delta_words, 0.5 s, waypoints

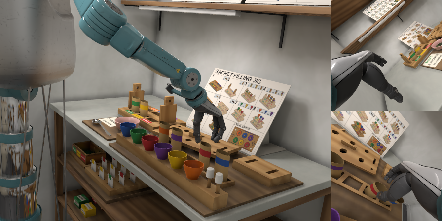R 154 370 1081, 0 100 1, 89 0 45, 42, tips 15 18 125, 21 76 126, 4 75 125. L -473 263 1691, 50 86 14, -83 51 -23, 96, tips 15 12 123, 21 -106 124, 4 -106 125. Base. Camera 495, 2 26 97, 100 -7 0

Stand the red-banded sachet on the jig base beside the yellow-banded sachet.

R down 28 near 1 cw 1 open 1t500500500i500500500m500501500 L right 0 B500500500
